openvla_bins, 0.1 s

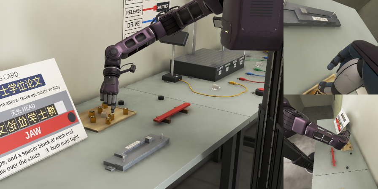R -105 50 1679, -2 95 30, -6 30 -95, 15, tips 13 20 104, 13 59 105, 6 37 62, -8 34 55, -18 32 50. Base. Camera 1448, 3 -95 -31

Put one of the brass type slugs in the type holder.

124 129 133 128 134 131 47 128 128 128 128 128 128 128 128 128 128 128 128 128 128 128 128 128 128
